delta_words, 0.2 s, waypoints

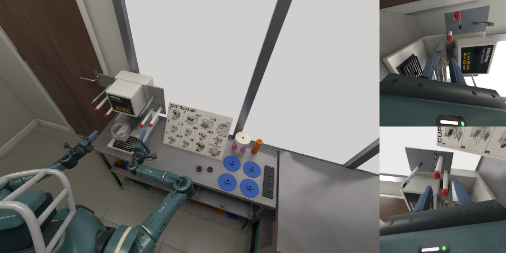R -230 877 667, 15 -4 99, 32 95 -1, 50. L -538 899 686, 30 12 95, 37 -93 0, 32. Base. Camera 1077, 2 76 64, 100 -3 0

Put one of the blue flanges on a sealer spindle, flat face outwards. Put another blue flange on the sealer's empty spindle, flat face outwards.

R right 7 down 11 away 12 tipnear 1 ccw 4 tipright 9 L right 25 down 19 near 42 cw 1 tipleft 10 open 18 B500500500
